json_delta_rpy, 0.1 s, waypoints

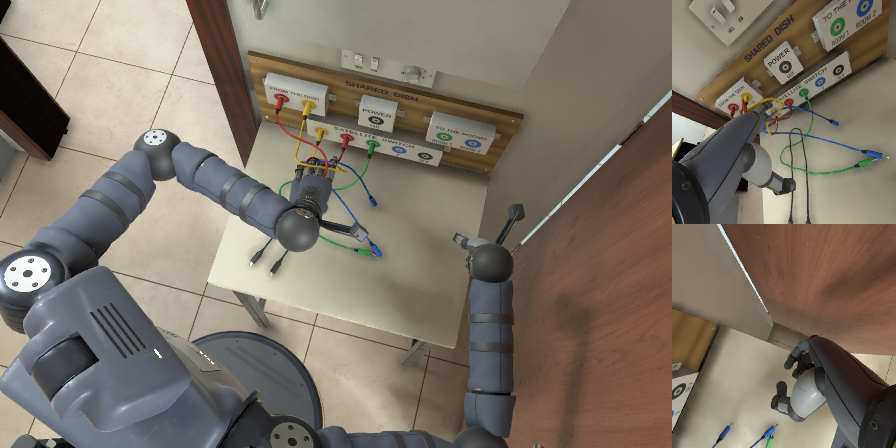R 599 -294 145, 22 66 -72, 26 -75 -61, 11, tips 18 29 106, 18 65 108, 6 44 74, -10 41 66, -22 40 59. L 491 -13 189, 4 0 -100, -91 -40 -4, 96, tips 5 -7 123, 27 -143 97, 4 -135 117, -16 -137 105, -36 -121 89. Base. Camera 149 -267 1368, 26 17 -95, 54 -84 0

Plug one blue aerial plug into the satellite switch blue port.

{"right": {"position": {"x": -0.3, "y": 0.3, "z": 0.2}, "rotation": {"roll": -0.3, "pitch": -0.1, "yaw": -0.3}, "grip": 0.12, "thumb": {"thumb_x": 0.7, "thumb_y": -0.6, "thumb_z": 0.4}, "index": {"index_x": -0.1, "index_y": 0.4, "index_z": -0.1}, "middle": {"middle_x": -0.1, "middle_y": 0.1, "middle_z": 0.0}, "ring": {"ring_x": 0.0, "ring_y": 0.1, "ring_z": -0.3}, "little": {"little_x": 0.2, "little_y": 0.0, "little_z": 0.0}}, "left": {"position": {"x": -5.9, "y": -1.7, "z": -0.1}, "thumb": {"thumb_x": -0.1, "thumb_y": -0.6, "thumb_z": 0.0}, "index": {"index_x": -0.3, "index_y": -0.1, "index_z": 0.0}, "middle": {"middle_x": 0.1, "middle_y": 0.1, "middle_z": 0.1}, "ring": {"ring_x": -0.6, "ring_y": -0.6, "ring_z": -0.6}, "little": {"little_x": -0.1, "little_y": 0.0, "little_z": 0.0}}, "base": {"forward": -0.2, "left": 0.0, "turn_left": -0.1}}
